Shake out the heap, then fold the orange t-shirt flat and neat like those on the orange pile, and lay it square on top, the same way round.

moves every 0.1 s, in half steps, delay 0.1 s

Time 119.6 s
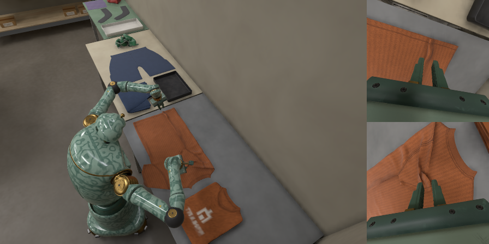C551 R515822421536584540527531409019e498768327 L471825544518598510583479552018e389775547

R494498501514532512500 L501496496497500505500
R496498502513532513500 L501496496497498505500
R496500502513532513500 L501496496497498505500
R496500502514532512500 L502496497498500506500
R494498501514532512500 L501496496498500506500
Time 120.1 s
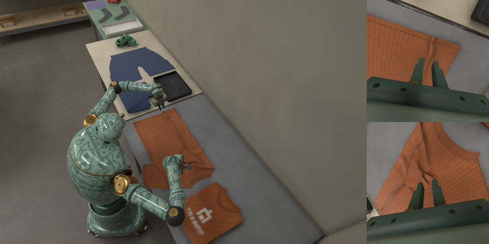C551 R514822422538584539493544411019e499769329 L471825543513599507584485553018e392774546

R494498501513532513500 L501498496497500505500
R495498504513532513500 L501498496497500505500
R496500502514532512500 L502496494497500505500
R496500502514532512500 L502496494497498505500
R494498501513532513500 L501496496497498505500
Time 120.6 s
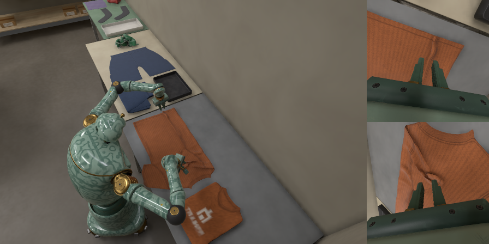C551 R513822423540584538461553424019e500769330 L472824542508600504584491553018e395773545

R494498501513532513500 L501496496497500505500
R496500502514532512500 L501496496498500506500
R496500502514532512500 L501496496498500506500
R494498501513532513500 L501498496497500505500
R494498501513530513500 L501498496497500505500
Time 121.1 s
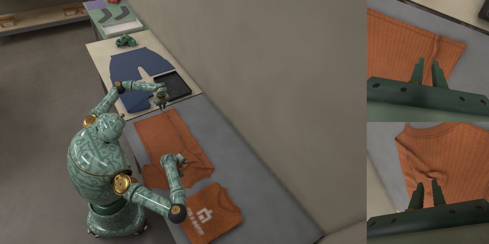C551 R512822423541584536434554448019e502770332 L472823541503600502584497554018e399772543

R497500501509520508500
L501498498499500502500
hold
L498498499
hold
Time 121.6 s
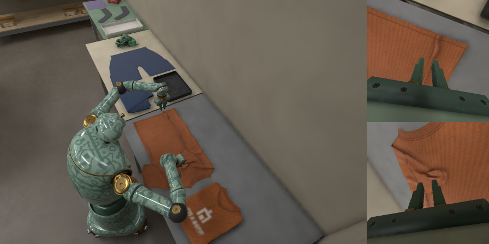C551 R512822424541584535426553459019e502771333 L473823540500600500584500554018e400771542

R498498499
L500498500
R498496499
hold
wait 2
B498501500
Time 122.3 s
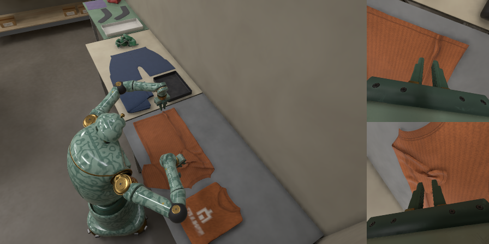C551 R512821424541584535426553459019e502771333 L473823540500600500584500554018e400771542

B490504498
R496498499 B479508495
B468513493
B458517492
B450520490
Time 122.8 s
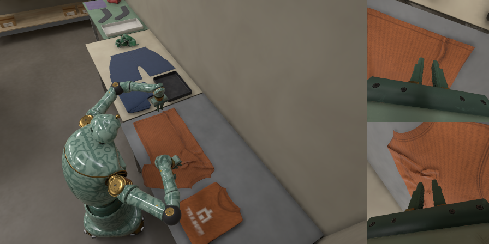C551 R503822420541584535425553460019e492771329 L466823537500600500585500553018e393771540

B445522489
B443523488
B443524488
L500500500 B446523489
B451520490
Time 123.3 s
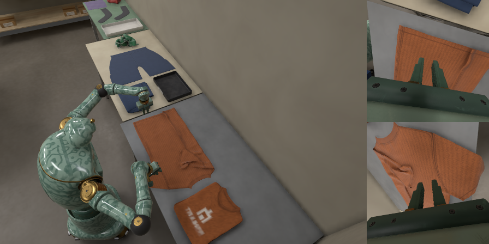C551 R472822409543584533424553463019e457771319 L439823528500600500587500549018e367771534

B458516492
B469512494
B480508496
hold
hold
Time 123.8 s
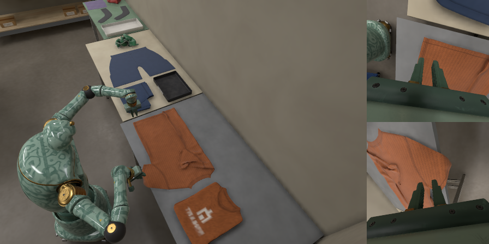C551 R450821402544584532423554465019e434771313 L421823522501600500588499547018e350771530

hold
hold
hold
R496508498506512506520 L497504501500500500528
R494516499509524512500 L497512501501500498500
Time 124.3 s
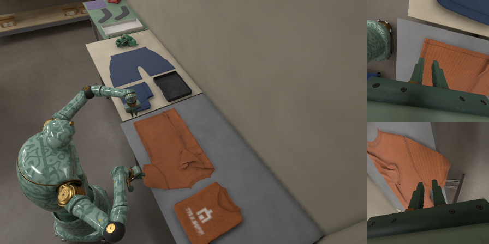C551 R450821402544584532423553465019e433771313 L421823522500600500588500547018e349771530

R492516498511528513500 L497512501
R492516498511530513500 L497510501501500498500
R490518497510530515500 L497510501501500498500
R491518500513528514500 L496512503501500498500
R491518500513528514500 L496512503501500498500
